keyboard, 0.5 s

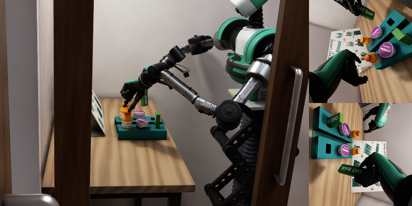R -14 531 1976, -49 81 33, -55 0 -83, 16, tips 17 26 124, 15 68 125, 6 45 63, -10 43 56, -22 41 51. L -78 548 1726, -44 88 -17, 36 0 -93, 32, tips 15 -15 124, 15 -79 125, 7 -44 75, -10 -40 66, -21 -39 60. Base. Camera 699, 2 29 96, 100 -6 0

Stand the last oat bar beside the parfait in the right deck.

R> d45 f10 s64 i5 q34 j17 x14 thumb -1 0 1 L> x1
